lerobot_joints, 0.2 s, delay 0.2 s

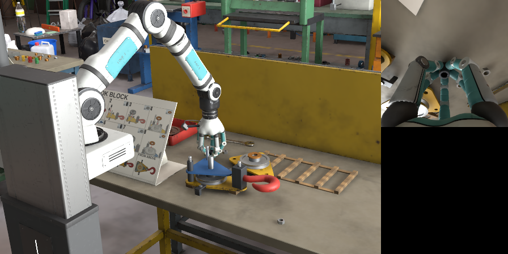R joints 10 46 99 0 35 2, 602 -90 25, 0 0 -100, 98 -20 0, 18, tips 0 -18 145, 17 -5 145, 10 14 144, -10 14 145, -16 -6 145. Torso joints 697. Base. Camera -907 -1144 833, 74 57 -35, 59 -80 -4
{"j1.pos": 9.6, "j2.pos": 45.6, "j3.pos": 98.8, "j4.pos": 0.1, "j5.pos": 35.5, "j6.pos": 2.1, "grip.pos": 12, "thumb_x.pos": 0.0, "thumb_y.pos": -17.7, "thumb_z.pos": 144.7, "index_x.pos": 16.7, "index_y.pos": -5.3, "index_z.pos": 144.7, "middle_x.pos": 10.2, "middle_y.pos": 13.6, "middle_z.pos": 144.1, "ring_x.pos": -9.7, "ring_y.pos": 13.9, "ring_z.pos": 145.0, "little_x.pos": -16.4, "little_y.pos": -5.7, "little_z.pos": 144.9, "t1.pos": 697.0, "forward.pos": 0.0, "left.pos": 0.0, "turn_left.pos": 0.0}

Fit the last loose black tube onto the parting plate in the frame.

{"j1.pos": 9.6, "j2.pos": 45.6, "j3.pos": 98.8, "j4.pos": 0.1, "j5.pos": 35.5, "j6.pos": 2.1, "grip.pos": 0, "thumb_x.pos": 0.0, "thumb_y.pos": -4.0, "thumb_z.pos": 136.3, "index_x.pos": -4.4, "index_y.pos": 1.6, "index_z.pos": 131.1, "middle_x.pos": -2.3, "middle_y.pos": -3.6, "middle_z.pos": 131.5, "ring_x.pos": 3.8, "ring_y.pos": -5.4, "ring_z.pos": 129.5, "little_x.pos": 4.8, "little_y.pos": 1.2, "little_z.pos": 131.2, "t1.pos": 697.0, "forward.pos": 0.0, "left.pos": -0.1, "turn_left.pos": 0.0}
